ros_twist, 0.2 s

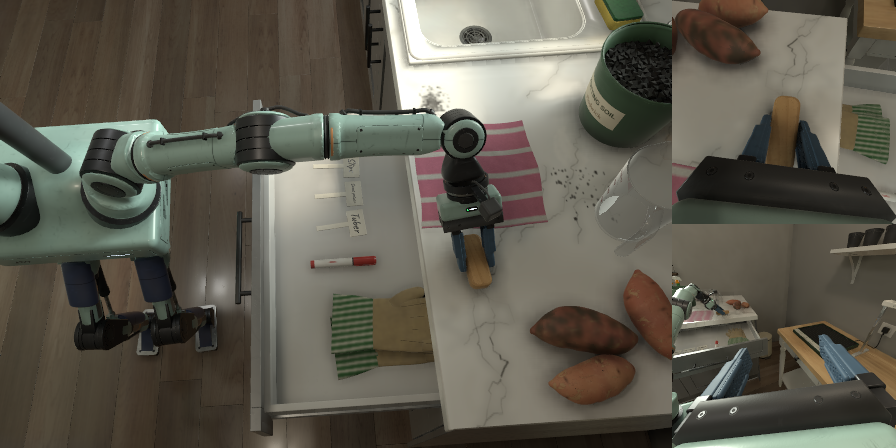R 242 -100 1185, 46 88 -15, 88 -41 25, 94. L 159 799 940, 62 16 -77, 6 -99 -16, 36. Camera 464 565 1751, -43 0 -90, 6 100 -3

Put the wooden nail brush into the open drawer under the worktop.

right_twist: {linear: {x: 0.000, y: 0.000, z: 0.000}, angular: {x: 0.00, y: 0.00, z: 0.00}}
right_gripper: {position: 0.094}
left_twist: {linear: {x: 0.020, y: -0.069, z: 0.125}, angular: {x: 0.00, y: 0.00, z: 0.00}}
left_gripper: {position: 0.031}
